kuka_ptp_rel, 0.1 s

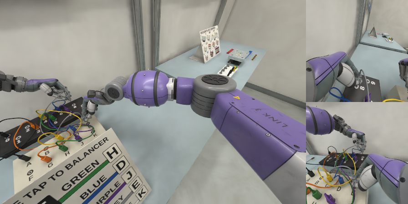R joints 99 -2 -95 75 -90 31 -139, 417 292 142, -45 46 -77, 71 71 0, 2, tips 15 34 124, 16 57 126, 7 45 63, -10 43 56. L joints 94 62 -79 39 141 -76 -36, 532 432 156, -17 -62 -76, -96 26 0, 1, tips 16 -35 124, 16 -58 125, 7 -45 62, -10 -44 55. Torso joints 472. Base. Head 0 46. Camera 147 0 512, 70 0 -72, 0 -100 0

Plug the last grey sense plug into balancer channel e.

R: GRIP(0.0)
L: GRIP(0.0)
